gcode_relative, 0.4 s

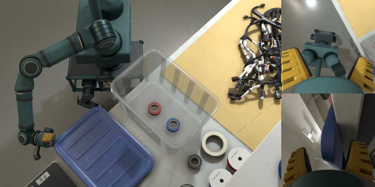R -125 -679 19, 91 -26 32, 31 -9 -95, 74. L 392 -36 416, 0 0 -100, 0 -100 0, 87. Camera 275 -1086 1364, -2 43 -90, 100 0 -3

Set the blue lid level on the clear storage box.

T1 G91 G1 X2.3 Y-0.9 Z0.1 A0.0 B0.0 C0.0 S34.4
